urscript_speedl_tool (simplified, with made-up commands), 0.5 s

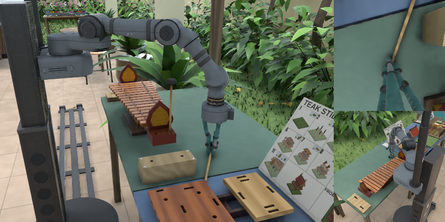R 179 594 1042, -1 100 -1, -69 -1 -72, 13. Base. Camera 614, 0 38 93, 100 0 0

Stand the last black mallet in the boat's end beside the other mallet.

speedl(in_tool([0.012, 0.061, -0.137, 0.33, -0.02, 0.10]), a=5)
rq_move(240)
set_base([0.000, 0.000, 0.000])
